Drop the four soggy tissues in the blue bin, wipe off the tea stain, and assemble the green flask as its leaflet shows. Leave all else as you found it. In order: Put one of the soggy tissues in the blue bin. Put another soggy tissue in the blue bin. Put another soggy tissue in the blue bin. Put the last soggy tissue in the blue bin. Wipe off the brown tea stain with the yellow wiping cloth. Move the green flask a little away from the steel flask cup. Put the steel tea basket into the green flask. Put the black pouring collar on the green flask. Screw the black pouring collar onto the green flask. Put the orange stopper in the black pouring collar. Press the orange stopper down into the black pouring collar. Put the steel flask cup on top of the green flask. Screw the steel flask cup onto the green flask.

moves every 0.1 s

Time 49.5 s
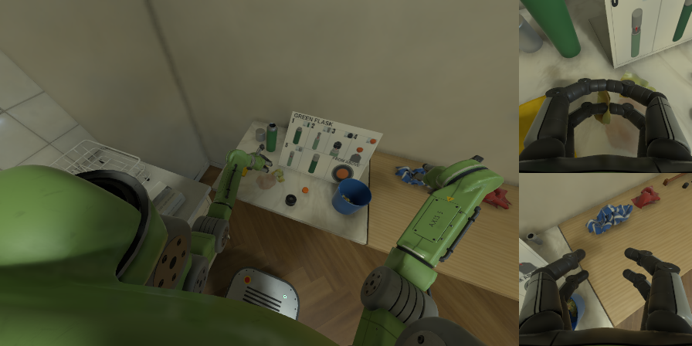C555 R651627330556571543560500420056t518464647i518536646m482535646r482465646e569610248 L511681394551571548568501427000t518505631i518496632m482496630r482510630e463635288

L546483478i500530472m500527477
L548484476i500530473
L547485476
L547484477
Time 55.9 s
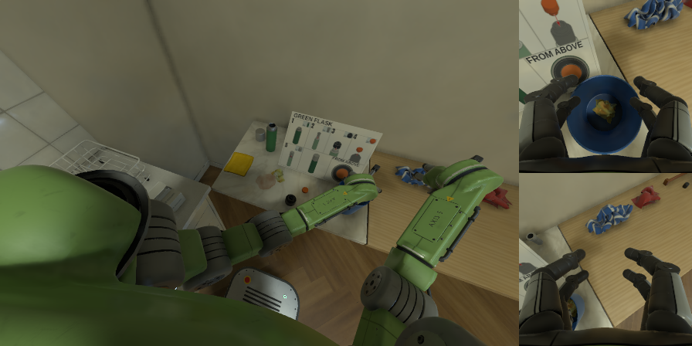C555 R650627330556571543560500420056t518464647i518536646m482535646r482465646e568610248 L609659347552571548568500427080t518548647i518452647m482452646r482548647e506618284

Lt500513502i500487502m500487502r500514502
Lt500520501i500479501m500479501r500521501
Lt500518499i500480499m500480499r500520499
Lt500512498
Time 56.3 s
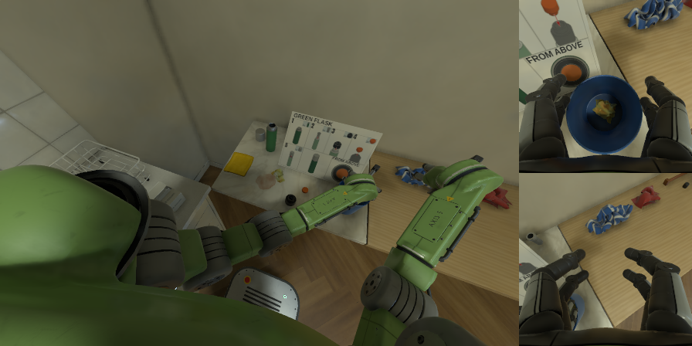C555 R650627330556571543560500420056t518464647i518536646m482535646r482465646e568610248 L609659347552571548568500427121t518568648i518431648m482431648r482569648e506618284

Lt500507499
Lt500503499i500499499
hold
L496499500t500495500i500503500m500503500r500497500
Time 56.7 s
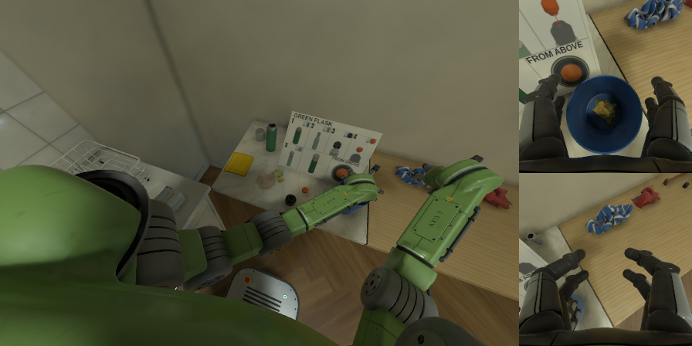C555 R650627330556571543560500420056t518464647i518536646m482535646r482465646e568610248 L609659347552571548568500427126t518574647i518427647m482426647r482574647e506618284

L488498504500499500500t500490500i500508500m500509500r500491500
L478496510500497500500t500488500i500512500m500512500r500489500
L467494516500496500500t500490499i500511499m500511499r500490499
L458494520500495500500t500493500i500510500m500511500r500490500
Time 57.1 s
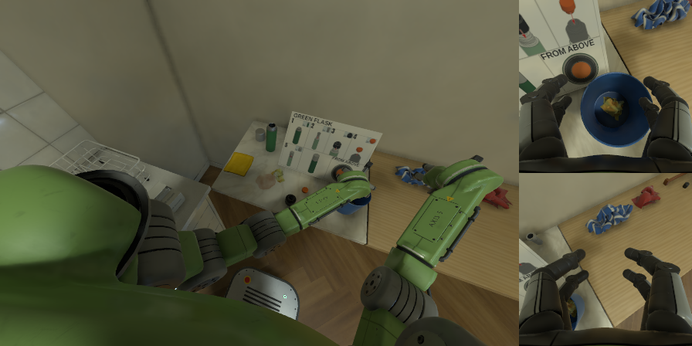C555 R650627330556571543560500420056t518464647i518536646m482535646r482465646e568610248 L601658351550571550570500429106t518561647i518439647m482439647r482562647e500620284

L453495522500494500500t500495500i500511500m500511500r500489500
L452496523500493500500t500495500i500512500m500512500r500489500
L452499523500492500500t500494500i500511500m500511500r500489500
L452501523500491500500t500493500i500511500m500512500r500489500
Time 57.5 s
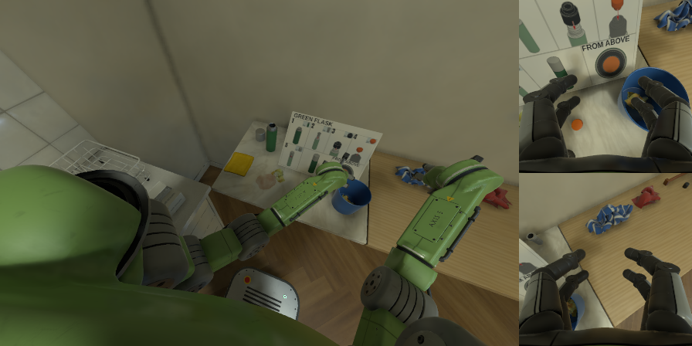C555 R651627330556571543561500420056t518464647i518536646m482535646r482465646e568610248 L582657361546571554577500436085t518554647i518453647m482453647r482549647e490624284

L452505523500491500500t500492500i500512500m500512500r500489500
L452508523501490500500t500491500i500510500m500505500r500489500
L452511522501489501500t500491500i500505500m500505500r500495500
L453514522500489501500t500491500i500503500m500504500r500495500
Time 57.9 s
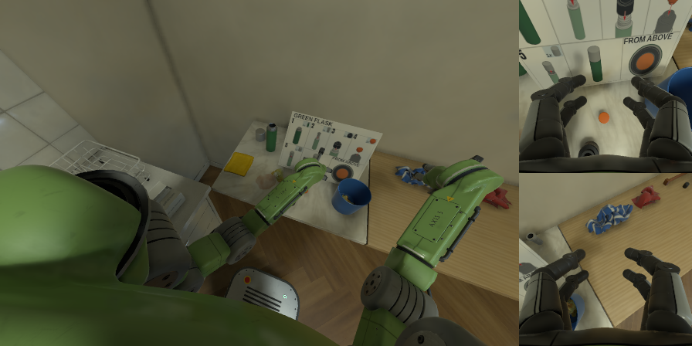C555 R651627330556571543561500420056t518464647i518536646m482535646r482465646e568610248 L562660371538571560585500447063t518543647i518464647m482463647r482537647e481628282

L455517521500489500500t500499500m500502500r500498500
L456520521500488500500t500491499i500516497m500515497r500483497
L457522521500487500500t500497500i500501500m500501500r500499500
L458524520500487500500i500499500m500500501r500501500
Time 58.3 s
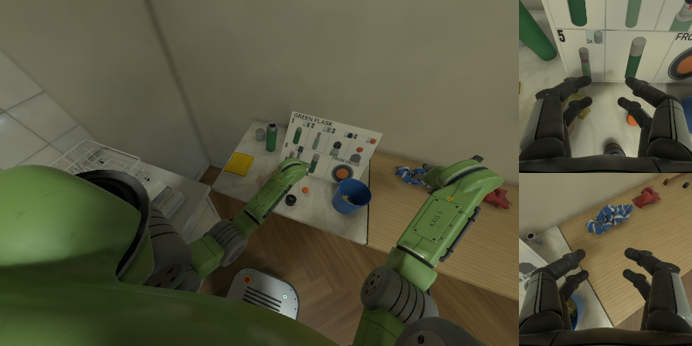C555 R651627330556571543560500420056t518464647i518536646m482535646r482465646e568610248 L544669380527571565592499462046t518535646i518473646m482472646r482527646e475630282

L460523519501488500500t500499500i500493501m500494501r500507501
L464521516501489501500
L472515512501491500500
L481510508500494500500
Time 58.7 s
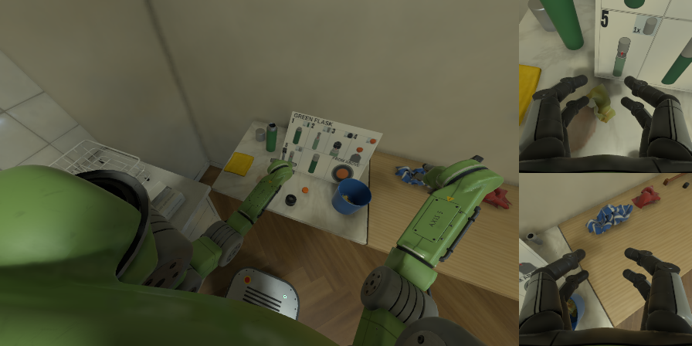C555 R651627330556571543560500420056t518464647i518536646m482535646r482465646e568610248 L529677387517571569597500476052t518534646i518466647m482466647r482534647e472633282

L490505504500497500500
hold
hold
L500500499
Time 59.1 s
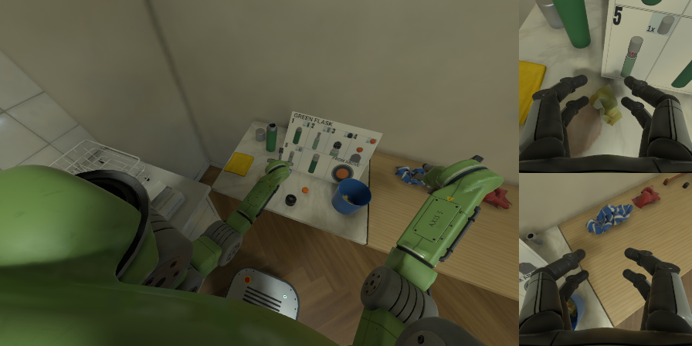C555 R651627330556571543560500420056t518464647i518536646m482535646r482465646e568610248 L526679388515571569598500479052t518534646i518466647m482466647r482534647e472633282

L500509500
L500518501
L500523502
L500522502
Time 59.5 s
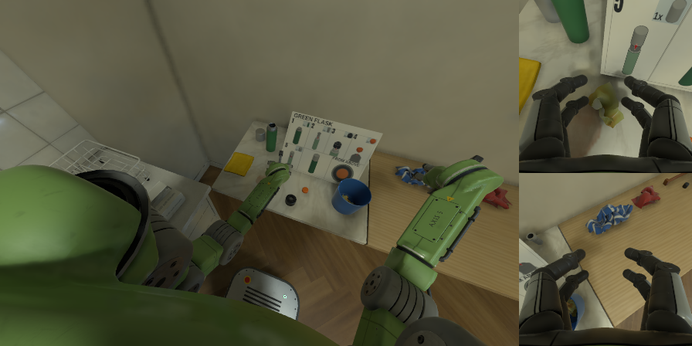C555 R651627330556571543560500420056t518464647i518536646m482535646r482465646e568610248 L527685389515571569598500479052t518534646i518466647m482466647r482534647e473634283

L499519500
L499515499
L499513499
L499510499t500498500i500503500m500503500r500497500
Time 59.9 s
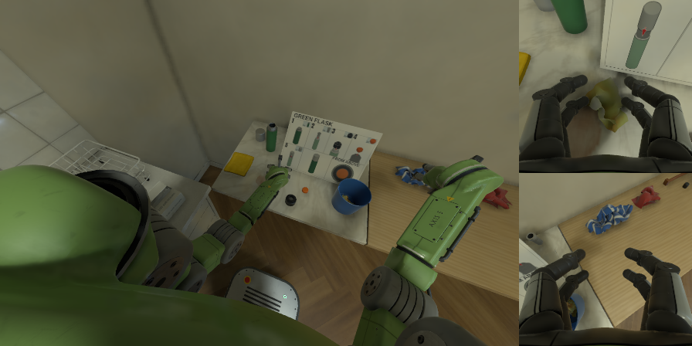C555 R651627330556571543560500420056t518464647i518536646m482535646r482465646e568610248 L527692389515571569598500479052t518534646i518466647m482466647r482534647e473635284

L499506499t500492500i500508500m500508500r500491500
L499503500t500488500i500512500m500512500r500488500
Lt500489500i500512500m500512500r500488500
Lt500497500i500505499m500506499r500494499
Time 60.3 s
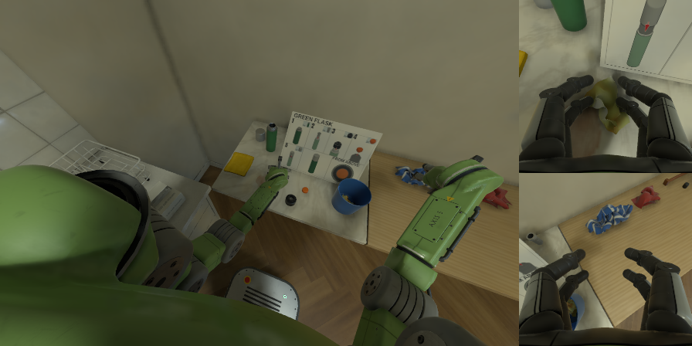C555 R651627330556571543560500420056t518464647i518536646m482535646r482465646e568610248 L527694390515571569598500479030t518523646i518477647m482475647r482523647e473635284

Lt500487496i500520493m500521493r500479493
Lt500475489i500535482m500536482r500465482
Lt500469484i500541475m500542475r500459474
L500499499t500481490i500525485m500530483r500471482
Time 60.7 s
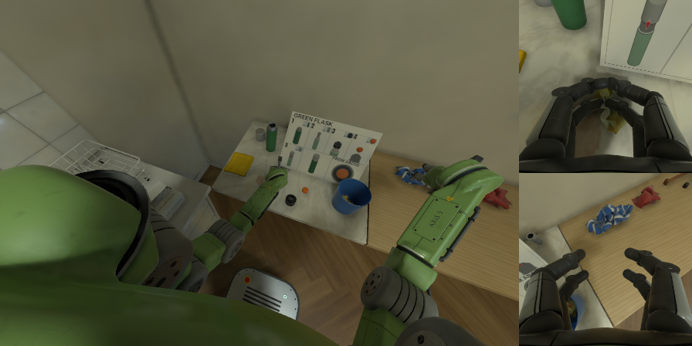C555 R651627330556571543560500420056t518464647i518536646m482535646r482465646e568610248 L527694389515571569598500479000t518508641i518498638m482492641r482507641e473635284

Lt500510505i500484508m500488506r500514506
Lt500506505i500490508m500489506r500511506
Lt500503504i500493506m500490504r500509504
hold
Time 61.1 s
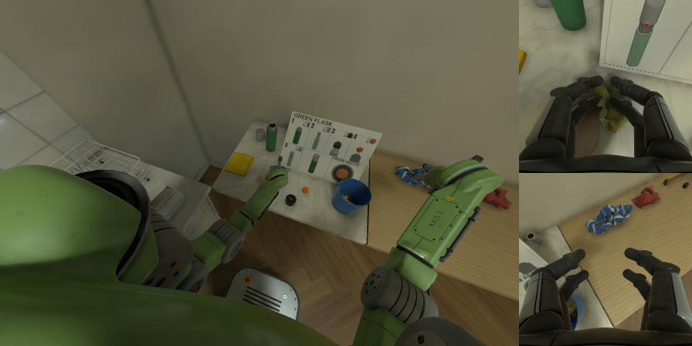C555 R651627330556571543560500420056t518464647i518536646m482535646r482465646e568610248 L527694390515571569598500479009t518513646i518489646m482485646r482515646e473635284

Lt500495500i500504501
Lt500495500
Lt500495500i500505500
Lt500495500i500506500
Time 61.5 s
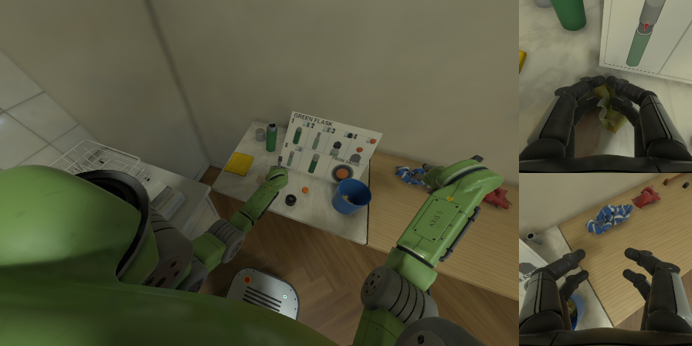C555 R651627330556571543560500420056t518464647i518536646m482535646r482465646e568610248 L527694390515571569598500479000t518508647i518493647m482484646r482515646e473635284

Lt500495500i500506500
Lt500494500i500507500
Lt500497498i500505497m500501500r500499500
Lt500487493i500520490m500515495r500485495
